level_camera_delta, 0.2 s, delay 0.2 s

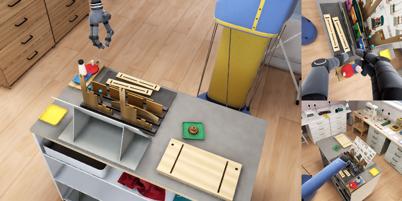R -217 988 1278, 15 90 -41, -68 -21 -70, 19, tips 0 -21 176, 15 20 178, -15 20 178. Base. Camera 2095, 2 74 67, 100 -3 0

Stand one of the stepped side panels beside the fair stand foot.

R522482454495494501500t500500500i500500500m500500500 B500500500
